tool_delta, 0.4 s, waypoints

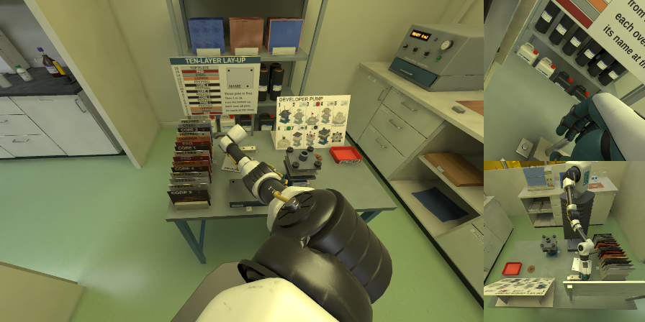R -40 643 758, -1 98 18, -5 -18 98, 21, tips 15 29 124, 21 65 125, 4 65 125, -13 65 121, -27 67 109. Base. Head -52 46. Camera 706, 0 72 69, 100 0 0

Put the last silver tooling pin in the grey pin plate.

R501500500500500500494t500504500i500495500m500495500r500496500l500495500 B500500500
